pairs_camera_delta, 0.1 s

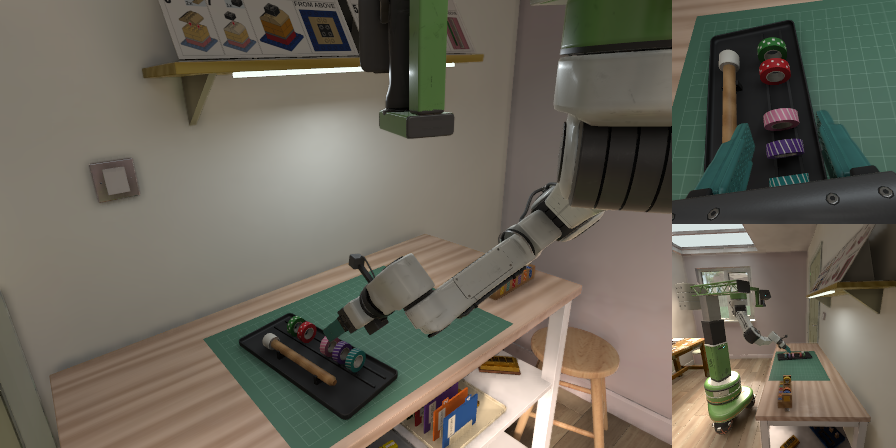R 14 214 875, -46 52 71, 70 -27 66, 62. Base. Camera 582, -5 -94 -33

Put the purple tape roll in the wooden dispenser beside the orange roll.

position x=-6 y=+10 z=-1 rotation rx=+0.0 ry=+0.1 rz=+0.1 | base forward=+0 left=+0 turn_left=+0.0
